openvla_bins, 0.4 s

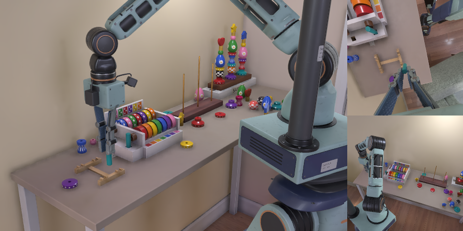R -180 81 1085, -1 93 36, 77 24 -59, 13. Base. Camera 591, 1 -93 -36

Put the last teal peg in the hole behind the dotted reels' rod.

115 88 186 128 128 128 12 128 128 128
